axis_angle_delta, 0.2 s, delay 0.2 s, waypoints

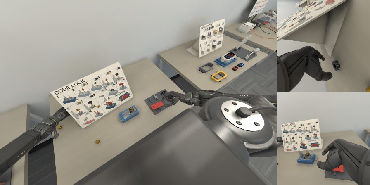R 266 -304 194, 13 75 -64, 99 -17 0, 13, tips 13 22 104, 13 58 105, 6 37 63, -9 34 56, -18 33 50. L 605 257 48, 69 19 -69, -26 97 0, 28, tips 13 -11 104, 13 -68 105, 5 -36 62, -8 -34 55, -18 -34 49. Base. Camera 113 -38 688, 48 -29 -82, -52 -86 0

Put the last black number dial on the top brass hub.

right position: 0.0 0.0 0.0; rotation: -0.90 0.04 -0.44 0.4; gripper: 1.3; thumb: 0.0 0.0 0.0; index: 0.0 -0.1 0.0; middle: 0.0 -0.1 -0.1; little: 0.1 0.0 -0.2
left position: 0.6 0.2 -1.1; gripper: 2.9; thumb: 0.0 0.0 0.0; index: 0.0 0.0 0.0; middle: 0.0 0.0 0.0; ring: 0.0 -0.1 -0.1; little: 0.1 0.0 -0.1
base: 0.0 0.0 0.0
